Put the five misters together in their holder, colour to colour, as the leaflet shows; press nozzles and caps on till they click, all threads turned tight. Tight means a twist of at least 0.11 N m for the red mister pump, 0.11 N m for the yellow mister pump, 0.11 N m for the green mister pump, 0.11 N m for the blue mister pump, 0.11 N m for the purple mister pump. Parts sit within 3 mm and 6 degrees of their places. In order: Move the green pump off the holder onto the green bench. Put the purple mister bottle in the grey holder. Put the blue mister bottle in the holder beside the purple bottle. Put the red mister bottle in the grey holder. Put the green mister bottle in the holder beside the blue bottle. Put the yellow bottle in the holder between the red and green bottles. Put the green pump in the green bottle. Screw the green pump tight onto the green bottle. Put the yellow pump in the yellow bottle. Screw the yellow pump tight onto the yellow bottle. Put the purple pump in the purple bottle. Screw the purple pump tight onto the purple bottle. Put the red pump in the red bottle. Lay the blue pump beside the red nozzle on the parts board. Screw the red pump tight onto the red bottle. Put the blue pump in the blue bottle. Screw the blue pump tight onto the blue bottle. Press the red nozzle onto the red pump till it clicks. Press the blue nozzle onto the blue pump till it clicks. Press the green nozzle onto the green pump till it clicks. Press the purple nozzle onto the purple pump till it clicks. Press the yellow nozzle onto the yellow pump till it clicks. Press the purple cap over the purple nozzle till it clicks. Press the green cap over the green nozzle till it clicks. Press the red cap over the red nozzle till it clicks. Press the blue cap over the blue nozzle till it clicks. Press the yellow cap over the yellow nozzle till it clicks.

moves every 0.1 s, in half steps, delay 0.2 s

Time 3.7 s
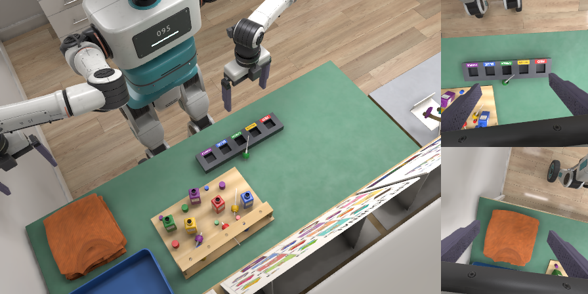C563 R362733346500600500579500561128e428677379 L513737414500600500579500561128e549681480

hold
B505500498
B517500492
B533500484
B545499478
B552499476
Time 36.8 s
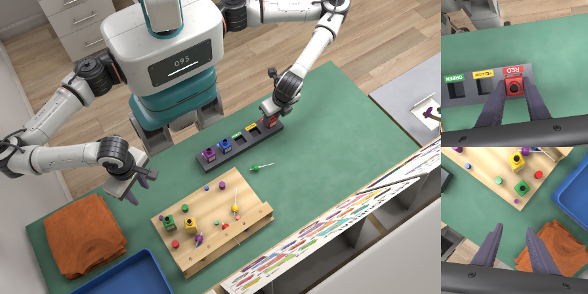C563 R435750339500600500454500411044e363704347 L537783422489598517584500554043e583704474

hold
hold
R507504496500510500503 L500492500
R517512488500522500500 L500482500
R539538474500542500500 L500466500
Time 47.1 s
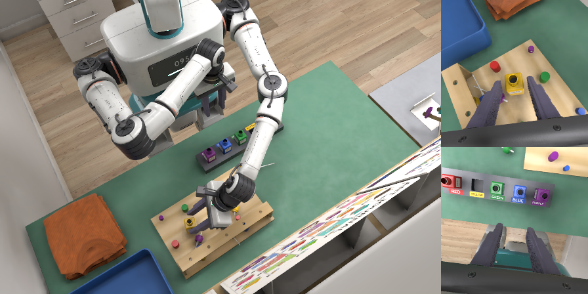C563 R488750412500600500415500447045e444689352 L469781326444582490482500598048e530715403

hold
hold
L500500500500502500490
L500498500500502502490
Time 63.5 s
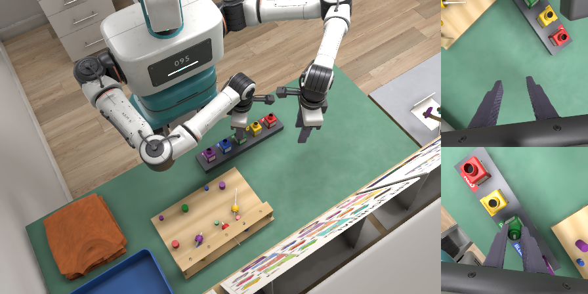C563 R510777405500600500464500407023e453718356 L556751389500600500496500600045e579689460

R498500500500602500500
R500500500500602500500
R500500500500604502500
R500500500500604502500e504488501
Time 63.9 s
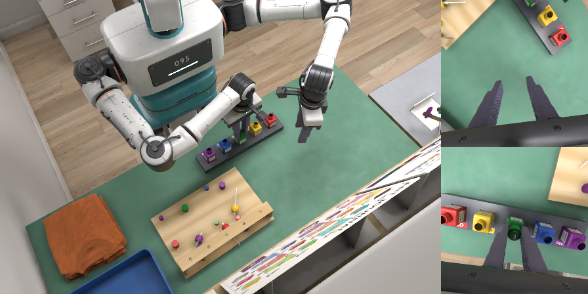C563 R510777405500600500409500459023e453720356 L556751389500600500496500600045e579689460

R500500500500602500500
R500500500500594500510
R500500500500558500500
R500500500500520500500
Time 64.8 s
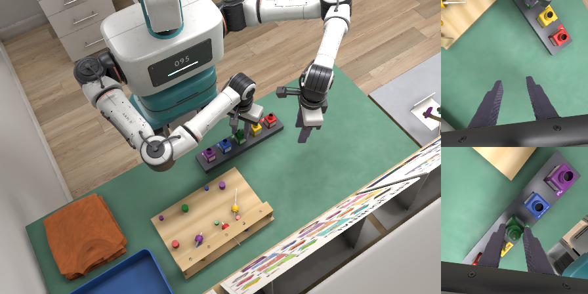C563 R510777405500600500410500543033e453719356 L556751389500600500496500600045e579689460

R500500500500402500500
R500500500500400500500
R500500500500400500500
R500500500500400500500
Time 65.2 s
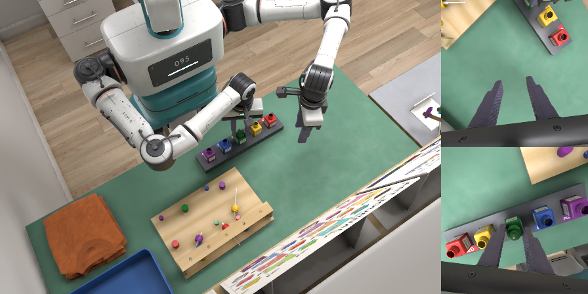C563 R510777405500600500404500473033e453717356 L556751389500600500496500600045e579689460

R500500500500400498500
R500500500502400499500
R500500500500400500500
R500500500500400500500
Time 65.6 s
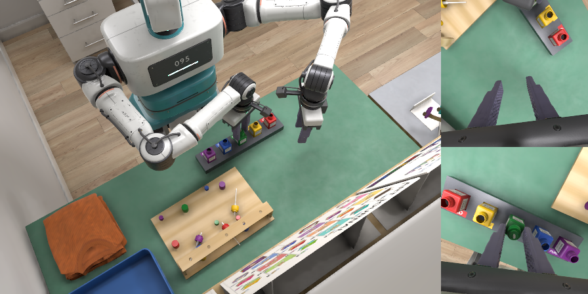C563 R510777405500600500450500414033e453715356 L556751389500600500496500600045e579689460

R500500500500398500500
R500500500500400500500
R500500500500400500500
R500500500502400500500
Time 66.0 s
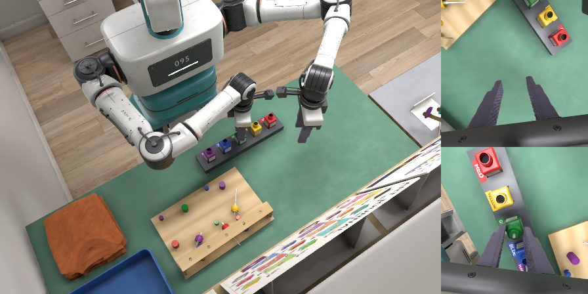C563 R510777405499600500525500403033e453714356 L556751389500600500496500600045e579689460

R500500500502400500500
R500500500500400498500
R500500500500400498500
R500500500500400500500
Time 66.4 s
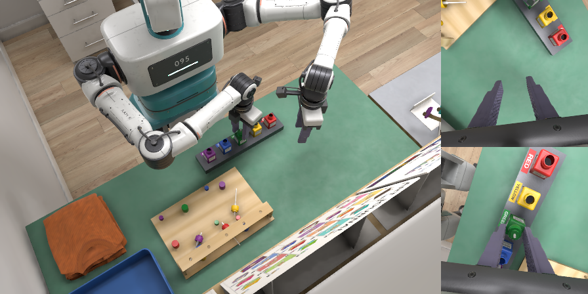C563 R510777405500600500585500448033e453713356 L556751389500600500496500600045e579689460

R500500500500400500500
R500500500500400500500
R500500500500400500500
R500500500500398500500
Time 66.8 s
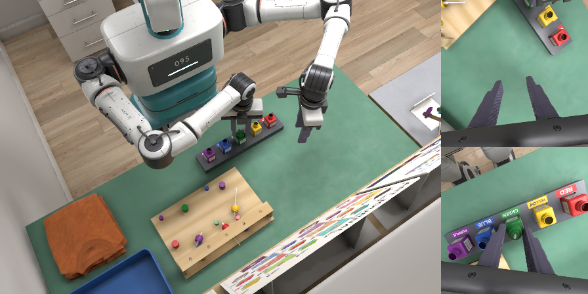C563 R510777405500600500597500523033e453712356 L556751389500600500496500600045e579689460

R500500500500398500500
R500500500500400500500
R500500500500400500500e500504500
R500500500500408500500
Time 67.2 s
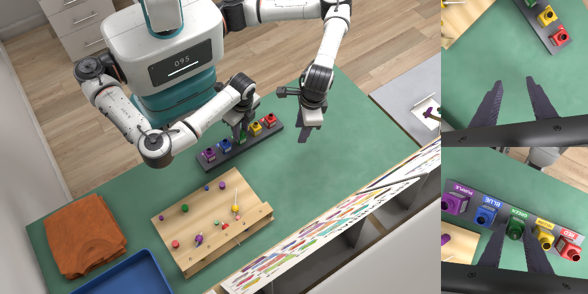C563 R510777405500600500553500585033e453711356 L556751389500600500496500600045e579689460

R500500500500444500500
R500498500500480500500
hold
R500500500500500500467
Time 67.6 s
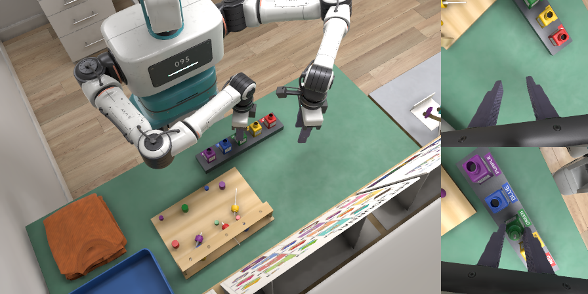C563 R510777405500600500511500599033e453711356 L556750389500600500496500600045e579689460

hold
hold
hold
hold
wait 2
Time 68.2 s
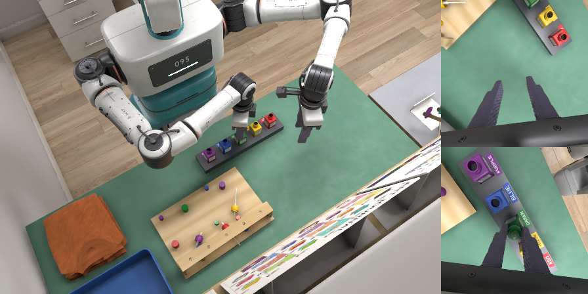C563 R510777405500600500511500599024e453711356 L556751389500600500496500600045e579689460

hold
R500500500500546500500
R500500500500590500500
R500500498500602500500
R500500498500602500500
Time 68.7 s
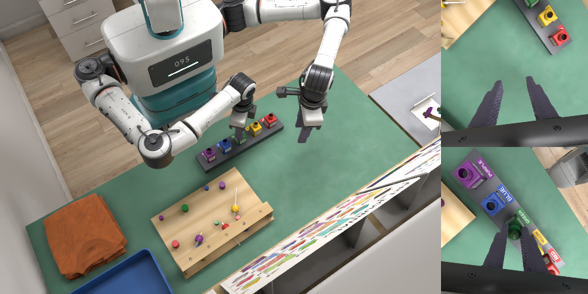C563 R510777405500600500544500590023e453711356 L556751389500600500496500600045e579689460

R500500498500604502500
R500500498500604502500
R500502500498604500500e498510500
R498502500498604500500
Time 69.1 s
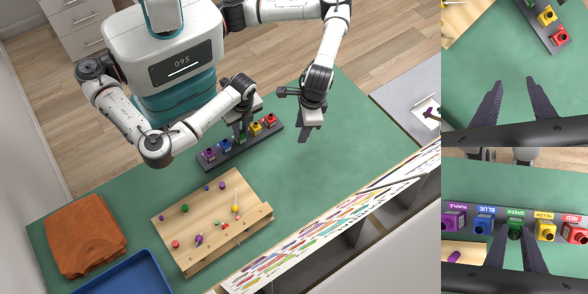C563 R510777405499600501595500532023e453712356 L556751389500600500496500600045e579689460

R499500498500604500500
R500500498500604502500
R500500500500604502500
R498500500500604502500
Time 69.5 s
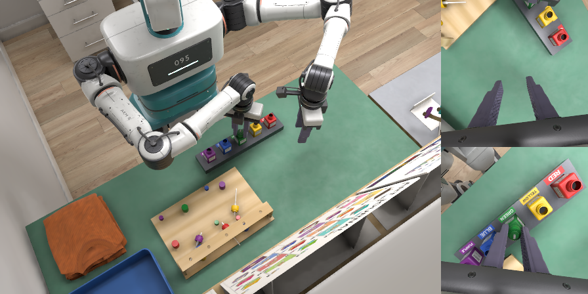C563 R510777405500600501593500463023e452713356 L556751389500600500496500600045e579689460

R498500500500604500500
R498500500500604502500
R498502500500604502500
R498502500500604502500
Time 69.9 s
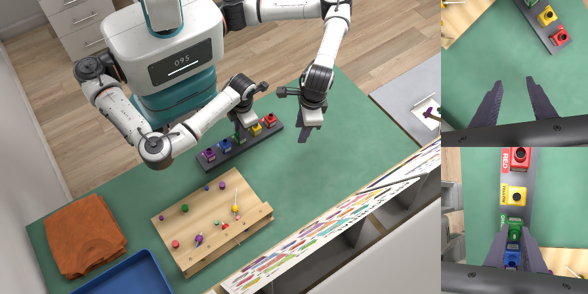C563 R510777405500600501528501404023e453714356 L556751389500600500496500600045e579689460

R498500500500602502500
R500500500500602502500
R500502500500604502500
R500502500500604502500
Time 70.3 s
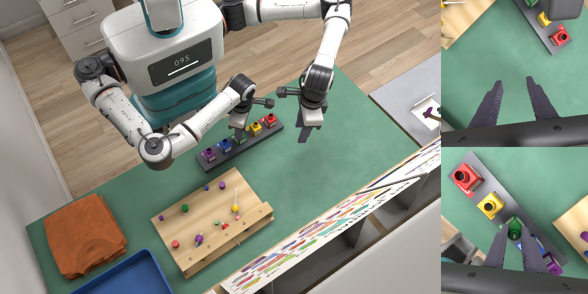C563 R510777405500600501451501413023e452715356 L556751389500600500496500600045e579689460

R498500500500604502500
R498500501500604502500
R498500501500604502500
R498500500500598502500e501514502
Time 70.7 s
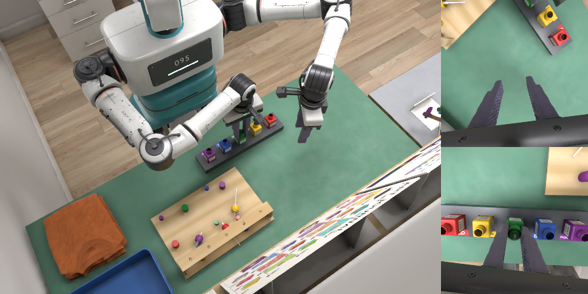C563 R510778405500600500404500474023e453716356 L556751389500600500496500600045e579689460

R500502498500562500500
R500502498500524500500
hold
hold
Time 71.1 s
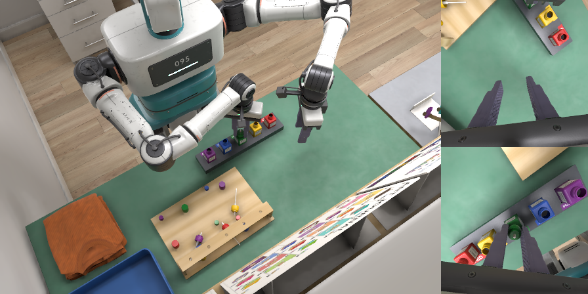C563 R510778405500600501402500519023e453718356 L556750389500600500496500600045e579689460

R498500500500504502512
hold
hold
hold
R500500500500502500500
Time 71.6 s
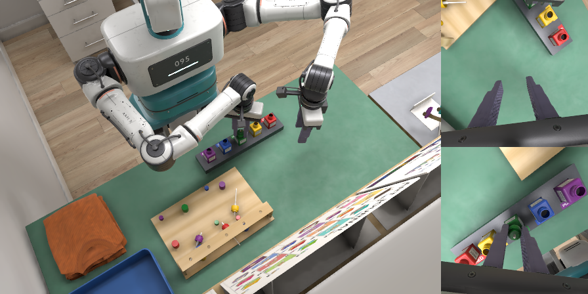C563 R510778405500600500402500519025e453718356 L556751389500600500496500600045e579689460

hold
L502500500
R500490500 L509496504
R500478498 L520490513
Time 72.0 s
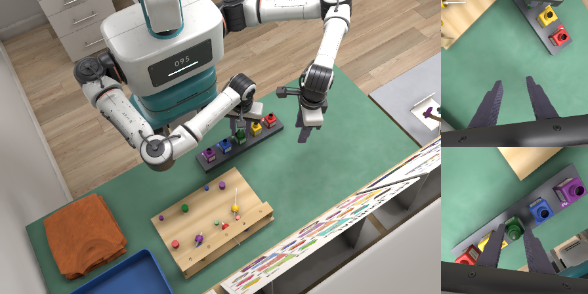C563 R510778405500600500402499520035e453718356 L556751389500600500496500600045e579689460

R500462492502500499500 L545490527
R497454477505498497496 L565496540
R494474439512496494500 L552504533
R490504401516494493500 L527510517
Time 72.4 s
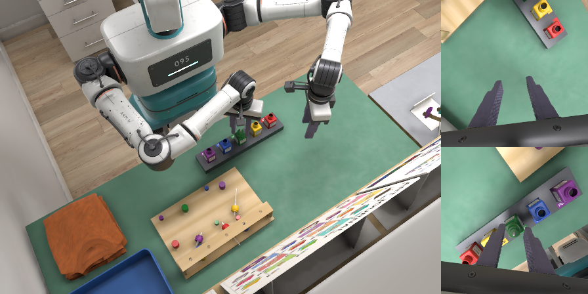C563 R509770402501600502402501520035e451715354 L565749394500600500496500600045e580691468

R487520382519492490500 L508508502
R485524381519492490500
R486524384519494490500 L500500500
R487522382519492490500
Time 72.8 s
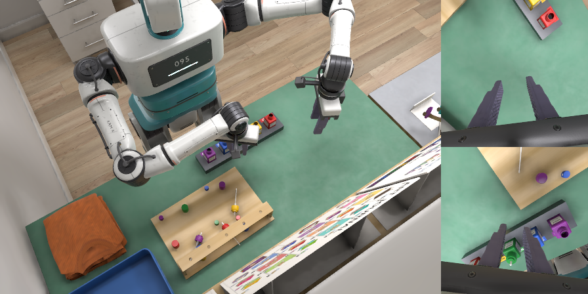C563 R507773378507598516401504515031e432720344 L569750396499600500496500600045e581692470

R487518380519492488500
R487516382517494488500
R487520390515494489500
R491524407512494491500
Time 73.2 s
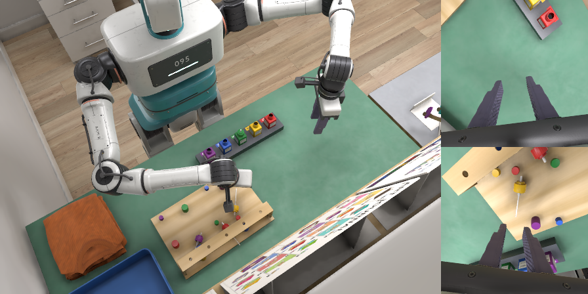C563 R503777352514594532401511511031e420724340 L569750396500600500496500600045e581692470

R498526448508496494500
R504522484503498497500
R504512501
hold
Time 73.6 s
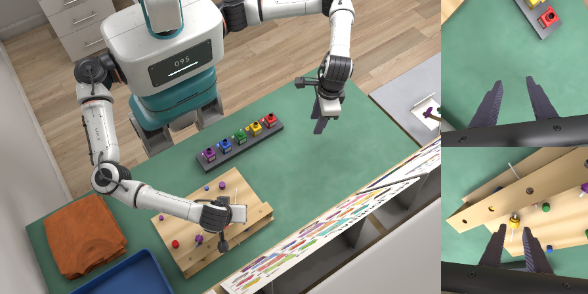C563 R502782339517590540402515509031e421726341 L569750396500600500496500600045e581692470

hold
hold
R501508502
R504518507
R507530514
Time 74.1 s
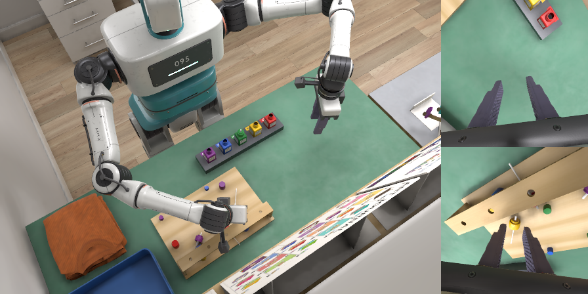C563 R503783339518590539402515509031e421727341 L569750396500600500496500600045e581692470

R508538518
R505534515
R504520509500500500468
R503510505
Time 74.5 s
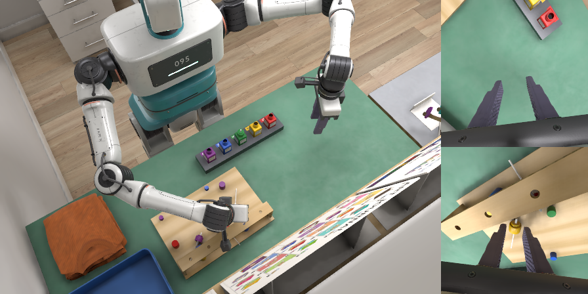C563 R504790342517590539402515509031e422730342 L569750396500600500496500600045e581692470

hold
hold
hold
hold
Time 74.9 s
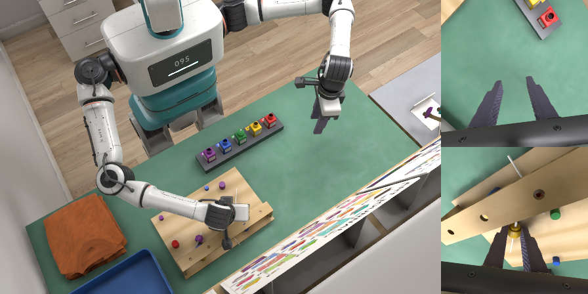C563 R504792343517590539402515509023e422731343 L569750396500600500496500600045e581692470

R500498500
R500490500
R500480502500496498500
R505464515503474488500
R509450533503446478500
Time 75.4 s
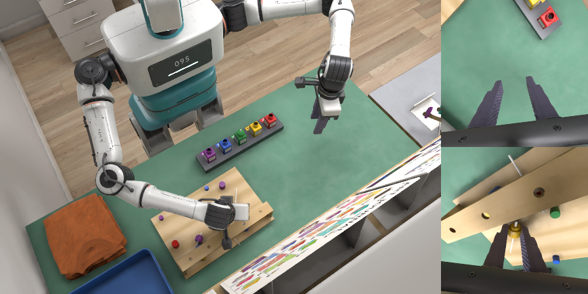C563 R504789343518590539402516507023e422730342 L569750396500600500496500600045e581692470

R515448559505422468500
R522454579508408459500
R525462586510406449500
R525464586513406444500
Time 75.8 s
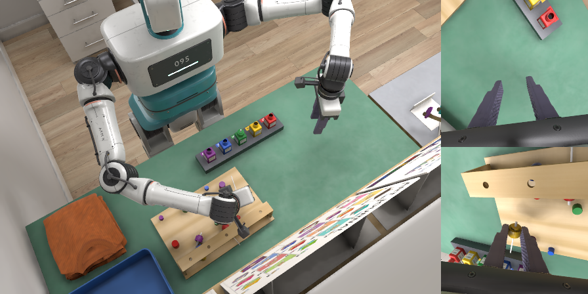C563 R508779355513585551419539457023e428728344 L569750397500600500496500600045e581692470

R524464584516408440500 L500500500
R524464582517412436500
R522466579516418432500
R522464579519422428500
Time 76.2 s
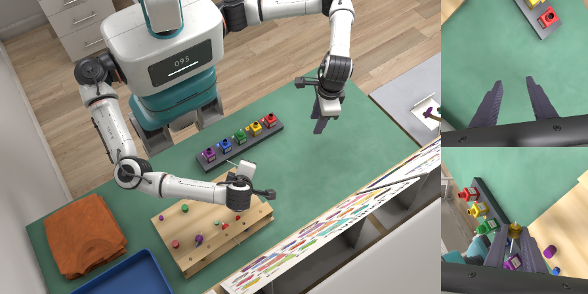C563 R513771374507573568488568428023e437731348 L569750397500600500496500600045e581692470

R524460580520424423500
R524460580523428419500
R524458582524432417500
R522458581524438415500
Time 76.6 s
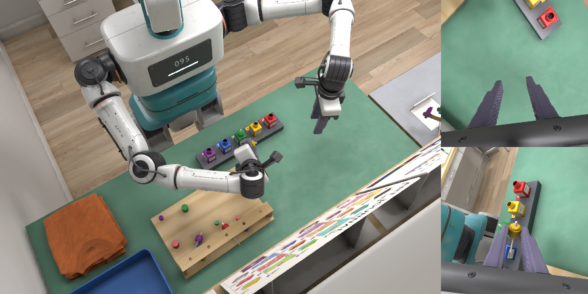C563 R519762392502558581566561455023e445734355 L569750397500600500496500600045e581692470

R520466581523448419500e528516531
R517476576521458429500e521510523
R508490553515472452500e511506515
R504500528508486475500e503502505
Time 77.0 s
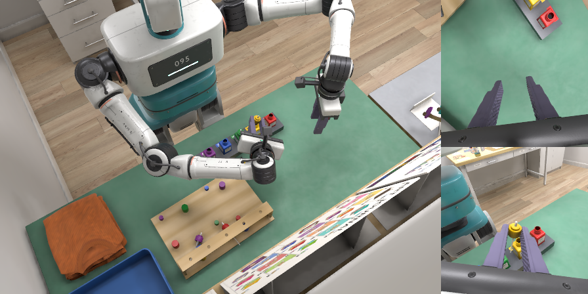C563 R523754410497544590599512497023e452737362 L569750397500600500496500600045e581692470

R502502511505496489500
hold
R498500500500500500500
hold
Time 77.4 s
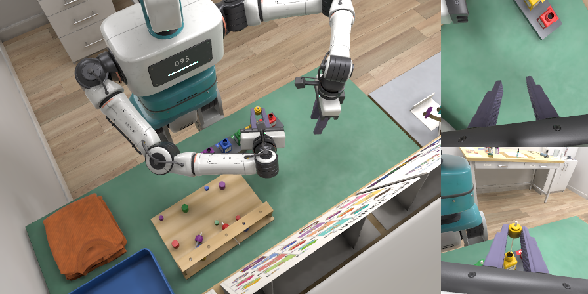C563 R524754414497540591600500503023e452738362 L569750397500600500496500600045e581692470

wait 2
R500510500
R500520500498500500500
R500526500
R500534500
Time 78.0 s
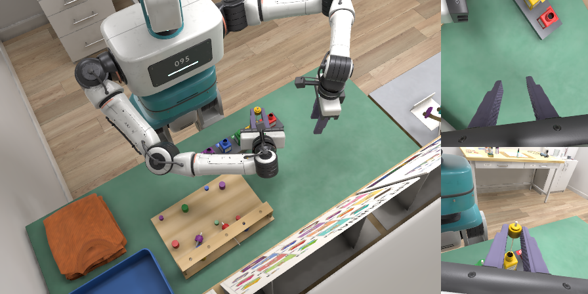C563 R523756414497541591600500504023e452739363 L569750397500600500496500600045e581692470

R500548500
R500558500
R500552500
R500538500
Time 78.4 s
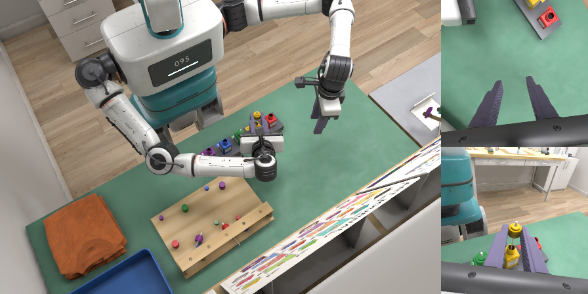C563 R523765414497541591600500504023e451742364 L569750397500600500496500600045e581692470

R500520500
hold
hold
R500500500
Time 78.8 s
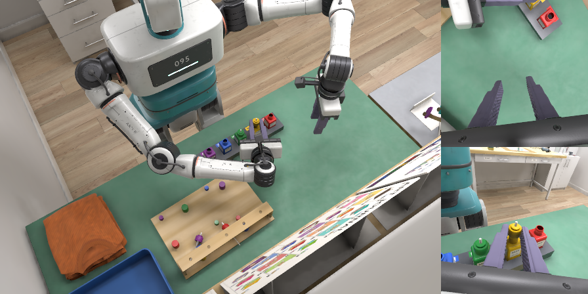C563 R523772414497541591600500504023e451744366 L569750397500600500496500600045e581692470

hold
R501502502
R501506502
R500508502
R500508500
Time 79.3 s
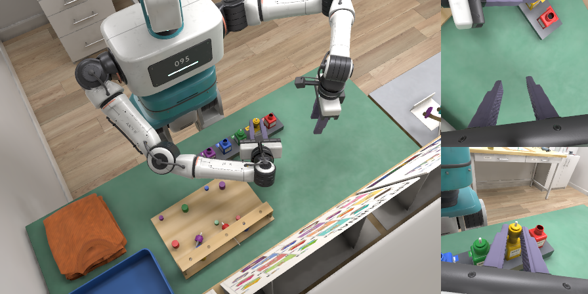C563 R523772414497541591600500504023e452744366 L569750397500600500496500600045e581692470

R500510498
R500512500
hold
R500502500
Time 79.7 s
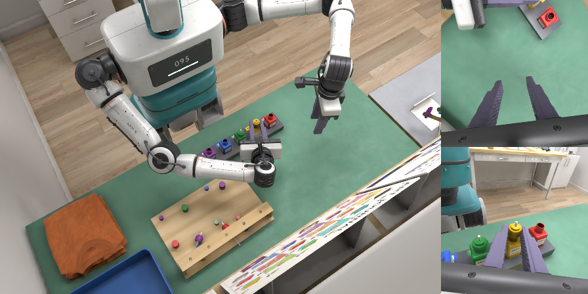C563 R523774414497541591600500504023e452744366 L569750397500600500496500600045e581692470

hold
hold
R500500500502500500519
hold
hold
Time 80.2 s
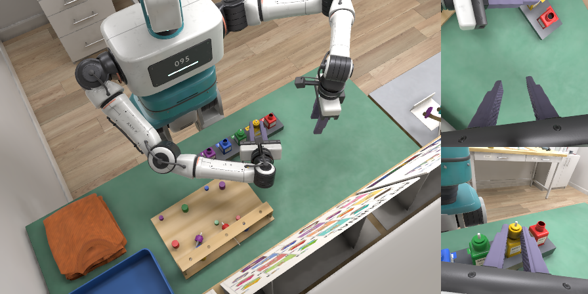C563 R523775414497541591600500504023e452744367 L569750397500600500496500600045e581692470

hold
hold
hold
R501494494497498497500
R502482484494496492500
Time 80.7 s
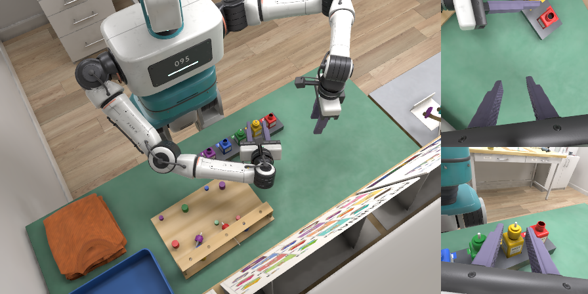C563 R523775414497540591600500504042e452744367 L569750397500600500496500600045e581692470

R501474480479486475500
R500474484457468449500
R500476492441452435500
R500480500437442436500
